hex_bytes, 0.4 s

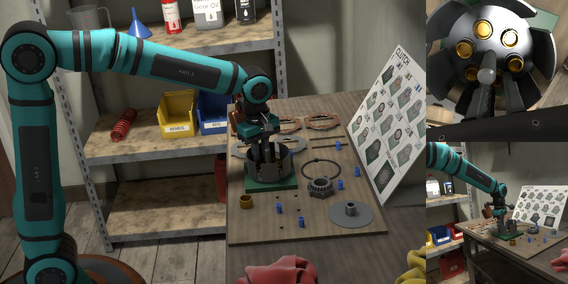R 40 735 1214, 0 100 0, -88 0 -48, 18. Camera 793, -6 48 88, 99 13 0

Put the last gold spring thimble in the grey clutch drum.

8007F780D800800800B36
